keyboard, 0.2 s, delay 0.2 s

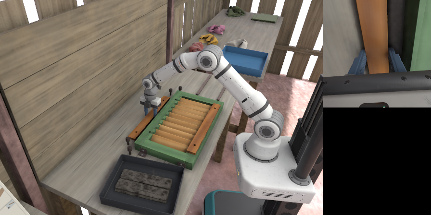R -47 917 1202, 1 100 0, 90 -1 -44, 44. Base. Camera 1733, 1 58 81, 100 -2 0

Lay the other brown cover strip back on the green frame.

> r11 x14
